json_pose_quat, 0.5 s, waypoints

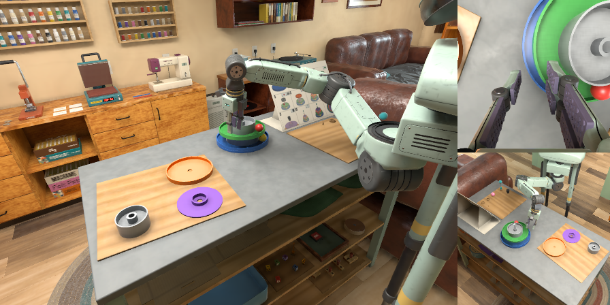R 773 -74 123, 20 -15 -97, -3 -99 14, 33. Base. Camera 203 660 521, 56 -68 -48, -79 -61 -6
{"arm": {"position": [0.773, -0.074, 0.123], "rotation": [0.072, 0.992, -0.008, 0.101], "gripper": 0.033}, "base": [0.000, 0.000, 0.000]}

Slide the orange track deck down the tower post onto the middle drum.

{"arm": {"position": [0.824, 0.050, 0.063], "rotation": [0.003, 0.987, 0.006, 0.160], "gripper": 0.020}}
